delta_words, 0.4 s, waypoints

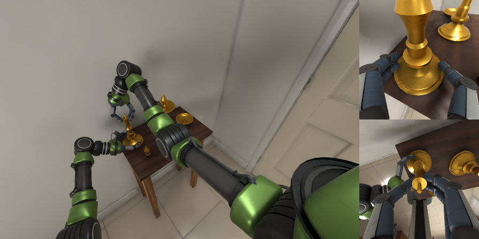R -267 492 556, 0 100 0, 89 0 45, 22, tips 0 -21 147, 12 18 148, -12 18 148. L -269 649 547, 41 46 79, 85 11 -51, 79, tips 0 49 146, 12 -46 147, -12 -49 147. Base. Camera 1478, 0 67 74, 100 0 0

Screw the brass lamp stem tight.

R left 1 down 1 away 2 cw 55 close 16t500514493i500490495m500490495 L down 4 tipaway 0 close 1t500500500i500500500m500501500 B500500500
